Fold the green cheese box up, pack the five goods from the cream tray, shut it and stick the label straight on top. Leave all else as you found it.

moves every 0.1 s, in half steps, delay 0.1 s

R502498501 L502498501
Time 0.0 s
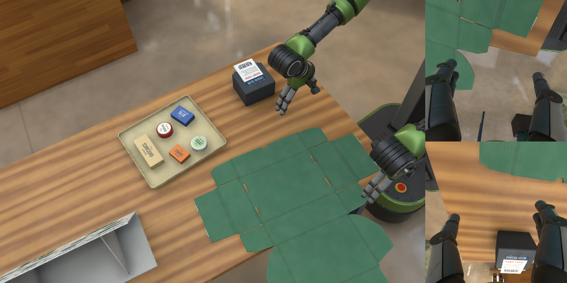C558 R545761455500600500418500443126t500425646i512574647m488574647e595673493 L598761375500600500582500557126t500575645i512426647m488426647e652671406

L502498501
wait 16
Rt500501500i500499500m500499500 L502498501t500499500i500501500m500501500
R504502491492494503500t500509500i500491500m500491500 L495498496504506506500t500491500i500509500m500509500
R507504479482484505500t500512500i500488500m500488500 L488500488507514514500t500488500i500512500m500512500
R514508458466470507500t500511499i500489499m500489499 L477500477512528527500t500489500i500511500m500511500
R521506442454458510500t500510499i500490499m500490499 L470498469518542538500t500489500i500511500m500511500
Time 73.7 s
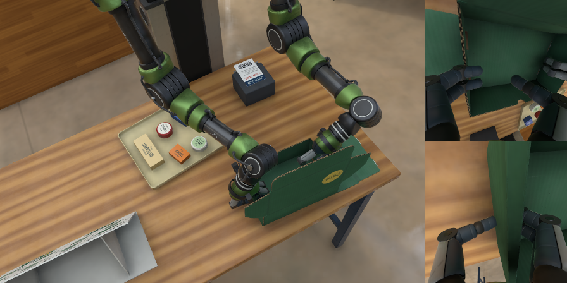C558 R502783374516598507591483539004t500493626i512514630m488514630e445713435 L549768394470594486414467462044t500532630i512471630m488471630e536713482

R495500498 Li500494503
hold
Rt500508495i500490496m500490495
Lm500498502
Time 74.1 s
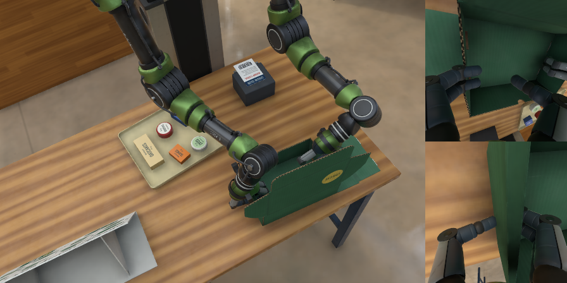C558 R502783374516599507591483539004t500493626i512514630m488514630e445713435 L549768394470594486414467462046t500532630i512470630m488468631e536713482

R494500499501500498500t500506496i500492496m500491496 L492516508m500499502
R490508498505500489500t500504497i500494497m500494497 L492510508i500494503
R488518497509500480500t500502499i500496498m500495498 L491506507
R488524497508500482500t500501499i500497498m500496498 L491504505m500500501
R488530497t500499501i500497499m500497499 Li500497501
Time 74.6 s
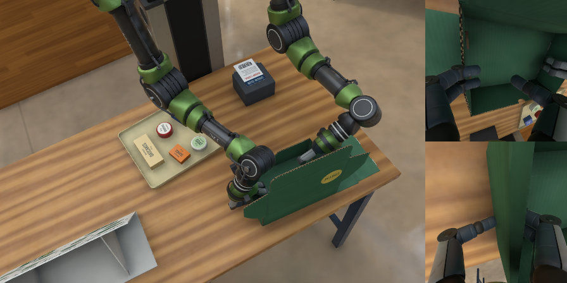C558 R501783374521597509590478539004t500493626i512515630m488515630e444713435 L549767394470594486414466462047t500532630i512468632m488468632e536713482

R494530499504500495500t500498502i500497499
R496526500t500498502i500498499m500497499 Li500499500
R494524499 Li500501500m500501500
R493526501i500499500m500498500
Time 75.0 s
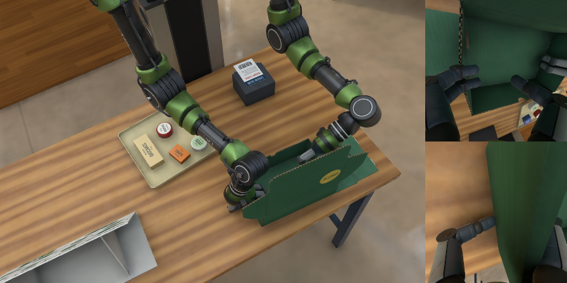C558 R501786373525596511588473538006t500492627i512515630m488515630e443713435 L548767394468594486414465462047t500532630i512466632m488469632e536713482

R493528501 Li500502499
R493528501t500498502 Li500502499
Li500502499
Rm500499500 Li500502499
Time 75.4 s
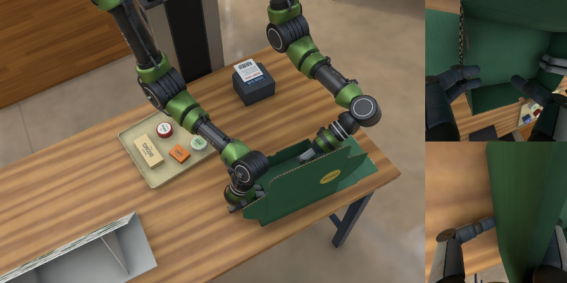C558 R501787373525596510588473538006t500492626i512515630m488515630e443713434 L548767394468594485414465462046t500532630i512468631m488470631e536713482

Lm500499500
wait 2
R493522501t500499501i500499500 L497496503
R493516501t500500501i500499500m500499500 L497486503
R493508501t500498500i500502500m500502500 L499466502498500499500
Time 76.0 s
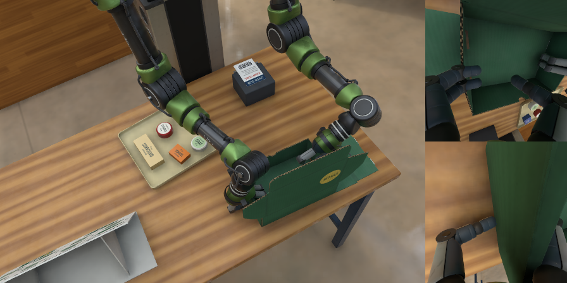C558 R501787373525596510588473538006t500492626i512515629m488515629e443713434 L548767394468593485414465462045t500532630i512469630m488470631e536713482

R495498502t500497500i500503500m500503500 L503452503493502495500
R497486503500500500500t500495500i500504500m500504500 L514450508481512483500
R498472504499500502500t500487502i500509501m500509501 L523458517466522468500
R500450504498500505500t500478503i500517503m500517503 L536474527450536450500
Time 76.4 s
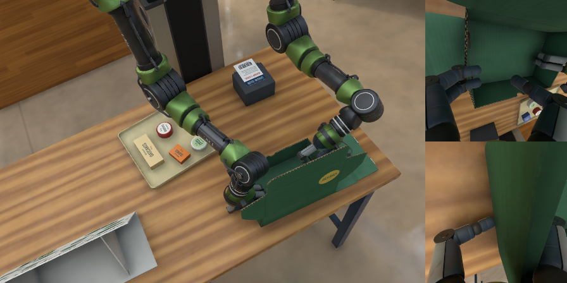C558 R500787373525596511589473538012t500489626i512518629m488518629e443713435 L549761394470594483413466465045t500532630i512470630m488469631e535714484

R505430504497498507500t500482503i500511501m500512501 L547486533439548439500
R514410508499498502500t500490502i500505500m500505500 L555498535436558433500
R527398512502498495500 L557504534437566429500
R551400522506500485500 L556508531440570428500
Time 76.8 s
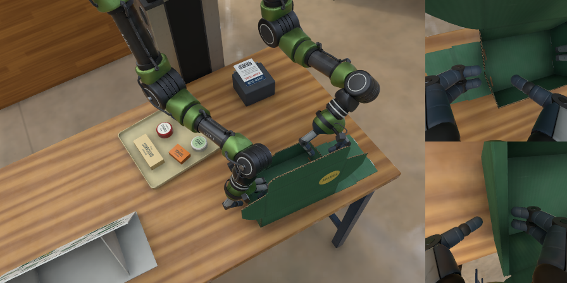C558 R501776374522597509589476539044t500469629i512531631m488531631e443713436 L557758398492590458401489495045t500532630i512470630m488469631e530716494

R575416533509500480500 L554510530443576430500
R596450544511500479500 L553512530450580430500
R607488549511500481500 L553514528455584432500
R593542543508500486500 L552518527461588435500
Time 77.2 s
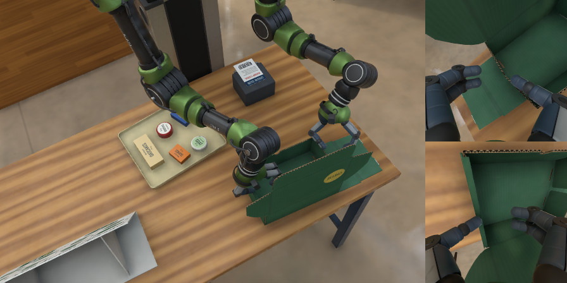C558 R512762378531594513586467538045t500469629i512531631m488531631e446712435 L567759403502572431411533532045t500532630i512470630m488469631e525717501

R567584531504500491500 L552518525464592436500
R536600518502500495500 L551520522471594437500
R514592508 L549522522476598439500
R501574503 L549522522481600444500
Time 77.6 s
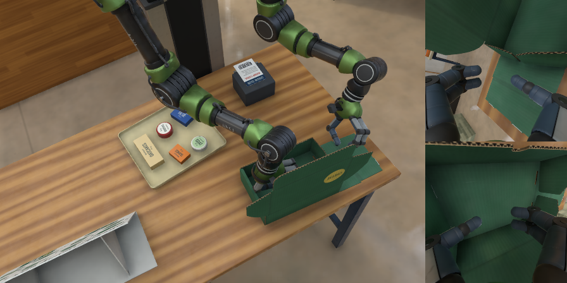C558 R526772384536592517584460537045t500469629i512531631m488531631e451711434 L576762407486557419454569556045t500532630i512470630m488469631e528717500

R497556501 L548524521486604446500
R497542501 L548524519491606450500
R497534501 L547522516498608454500
L547522516503606458500
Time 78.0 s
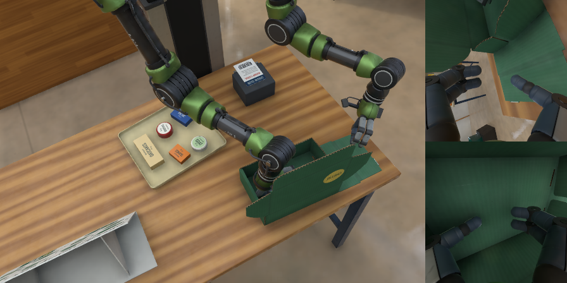C558 R526782384537591517584460536044t500470629i512531631m488531631e452710433 L584766410459558430513580558045t500532630i512470630m488469631e537715493

R497518503t500496502 L545520513507602464500
Rt500494504 L535518511508584473500
L525512507509564480500
Rt500492505 L515506505506538487500
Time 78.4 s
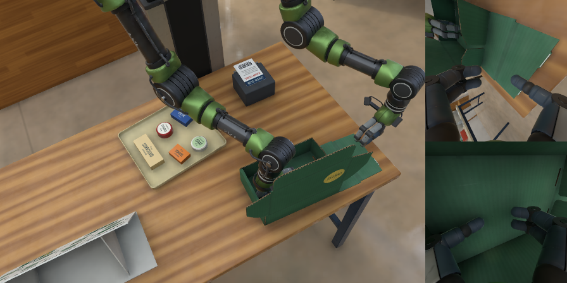C558 R526784384536592516584461537040t500473626i512531631m488531631e453710433 L591770413440570461558572538045t500532630i512470630m488469631e548711483

Rt500491506
Rt500489506
Rt500488507
Rt500487507 L498500499
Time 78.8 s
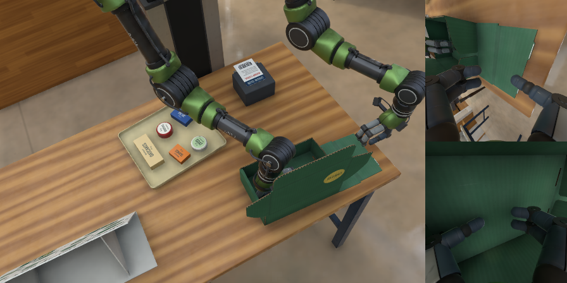C558 R526784384536592516584461537040t500473627i512531631m488531631e453710433 L593771414438574473568567530045t500532630i512470630m488469631e551709480

Rt500487507
Rt500486507
Rt500485507 L500500500
L509510500
